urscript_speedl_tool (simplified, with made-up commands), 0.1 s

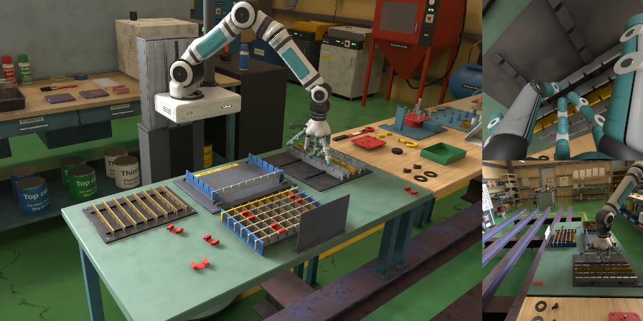R 314 653 1523, 0 100 0, 81 0 59, 16, tips 0 -16 147, 113 -36 129, 10 13 147, -10 13 147, -113 -37 129. Base. Camera 703, 1 41 91, 100 -3 0

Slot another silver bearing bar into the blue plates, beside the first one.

speedl(in_tool([0.006, -0.008, 0.060, 0.00, 0.00, 0.00]), a=5)
rq_move(235)
set_thumb([0.000, 0.027, 0.004])
set_index([0.000, 0.000, 0.000])
set_middle([-0.019, -0.017, -0.003])
set_ring([0.024, -0.019, -0.001])
set_little([0.000, 0.000, 0.000])
set_base([0.000, 0.000, 0.00])
